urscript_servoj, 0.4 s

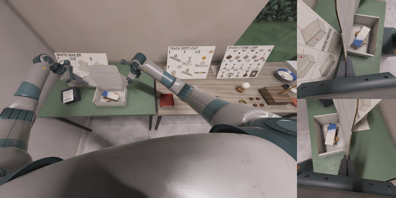R joints 43 10 -50 92 -138 88 -5, 639 49 157, 20 34 -92, 86 -50 1, 2. L joints 46 42 -35 68 -106 88 -69, 693 390 158, 8 -38 -92, -98 -21 0, 2. Torso joints 858. Base. Camera 122 -9 785, 48 -9 -88, -18 -98 0
servoj([0.7557, 0.1776, -0.8727, 1.6032, -2.4024, 1.5371, -0.0874]) # right
rq_move(251) # right
servoj([0.8090, 0.7255, -0.6110, 1.1805, -1.8521, 1.5290, -1.2057]) # left
rq_move(251) # left
set_torso([0.858])
set_base([0.000, 0.000, 0.0000])

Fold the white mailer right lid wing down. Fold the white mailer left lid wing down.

servoj([0.7025, 0.1196, -0.8885, 1.6889, -2.6074, 1.6201, 0.2859]) # right
rq_move(254) # right
servoj([0.6718, 0.7916, -0.5528, 1.4373, -1.9260, 1.4350, -0.7538]) # left
rq_move(255) # left
set_torso([0.857])
